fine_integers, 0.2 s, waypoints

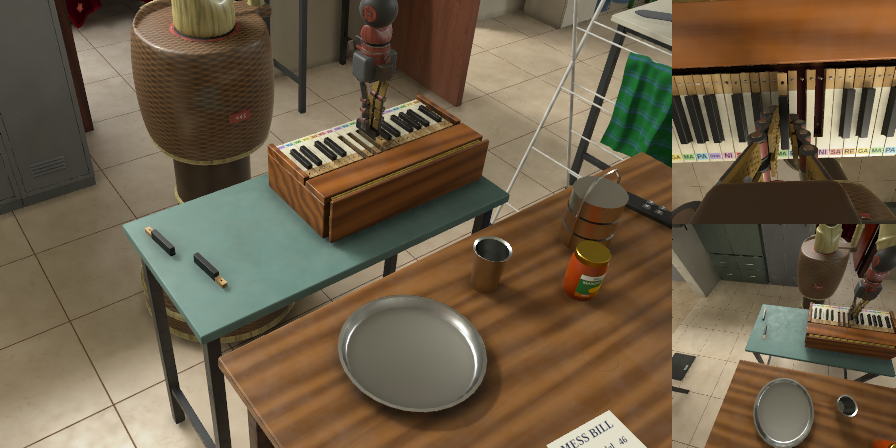R 519 181 159, 1 0 -100, -1 -100 0, 11. Base. Camera 1565 -721 975, -61 47 -64, 59 81 4
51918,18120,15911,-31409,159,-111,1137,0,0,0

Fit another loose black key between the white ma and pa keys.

51951,18130,15878,-31422,163,-100,0,2,-2,0
